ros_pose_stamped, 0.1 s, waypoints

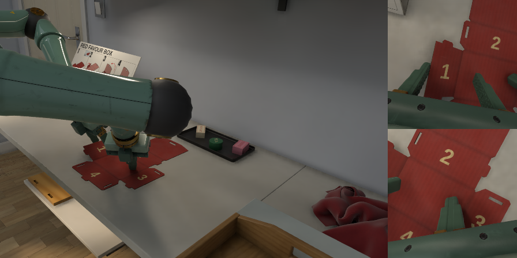R 481 -79 17, 32 30 -90, 70 -71 1, 0. L 456 54 39, 41 1 -91, 9 -100 3, 77. Base. Camera 62 -763 478, 64 66 -39, 74 -67 6
right_pose: {position: {x: 0.4809, y: -0.0793, z: 0.0167}, orientation: {x: -0.901, y: -0.372, z: -0.209, w: 0.082}}
right_gripper: {position: 0.0000}
left_pose: {position: {x: 0.4559, y: 0.0537, z: 0.0394}, orientation: {x: 0.976, y: 0.046, z: 0.212, w: 0.004}}
left_gripper: {position: 0.0774}
base: {forward: 0.0000, left: 0.0000, turn_left: 0.000}

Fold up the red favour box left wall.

right_pose: {position: {x: 0.4809, y: -0.0783, z: 0.0113}, orientation: {x: -0.901, y: -0.371, z: -0.207, w: 0.085}}
left_pose: {position: {x: 0.4567, y: 0.0374, z: 0.0549}, orientation: {x: 0.977, y: 0.048, z: 0.208, w: 0.010}}
left_gripper: {position: 0.0734}
base: {forward: 0.0000, left: 0.0002, turn_left: 0.000}
